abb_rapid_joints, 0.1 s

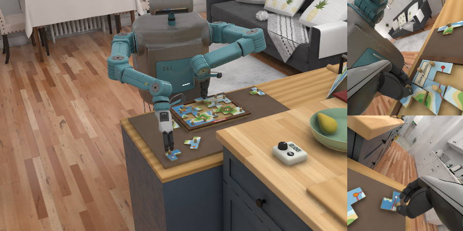R joints 107 16 -95 52 64 -62 54, 766 -155 59, 0 0 -100, 99 -17 0, 18, tips 15 30 125, 24 63 125, 6 63 125. L joints 115 20 -103 105 130 -92 -115, 376 89 57, 0 -1 -100, 97 -25 0, 5, tips 16 -36 125, 24 -56 126, 7 -55 126. Torso joints 152. Base. Camera 2191 -370 968, -87 15 -48, 20 98 -6
T_ROB_R: MoveAbsJ [107.0,15.6,-94.8,52.0,64.1,-62.1,54.0], vmax, fine, tool0;
T_ROB_R: g_MoveTo 17.7;
T_ROB_R: Set_thumb [15.3,30.2,124.5];
T_ROB_R: Set_index [24.3,62.6,125.1];
T_ROB_R: Set_middle [6.1,63.2,125.5];
T_ROB_L: MoveAbsJ [115.4,20.1,-103.3,104.6,129.8,-92.5,-114.7], vmax, fine, tool0;
T_ROB_L: g_MoveTo 4.6;
T_ROB_L: Set_thumb [16.1,-35.8,124.8];
T_ROB_L: Set_index [24.2,-55.7,125.7];
T_ROB_L: Set_middle [6.7,-55.2,125.6];
Set_torso [151.7];
Set_base [0.0,0.0,0.0];

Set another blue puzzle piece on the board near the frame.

T_ROB_R: MoveAbsJ [107.0,15.6,-94.8,51.9,64.1,-62.1,53.9], vmax, fine, tool0;
T_ROB_R: g_MoveTo 18.1;
T_ROB_R: Set_thumb [15.2,30.2,124.6];
T_ROB_R: Set_middle [6.1,63.3,125.5];
T_ROB_L: MoveAbsJ [115.1,19.5,-103.3,104.4,129.4,-92.7,-115.3], vmax, fine, tool0;
T_ROB_L: g_MoveTo 0.0;
T_ROB_L: Set_thumb [16.4,-39.9,123.7];
T_ROB_L: Set_index [23.3,-54.7,124.6];
T_ROB_L: Set_middle [6.6,-52.6,124.5];
